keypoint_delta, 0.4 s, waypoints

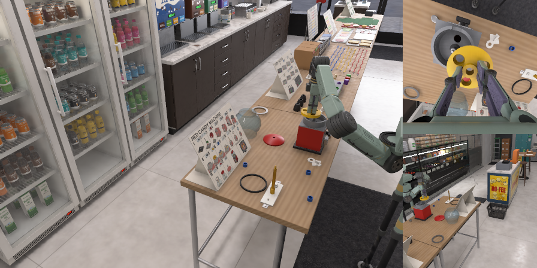R 561 736 1406, -1 100 0, -26 -1 -97, 30. Base. Camera 998, -2 53 85, 100 3 0

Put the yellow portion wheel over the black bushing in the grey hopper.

R542518534499501491504501510 B500500500
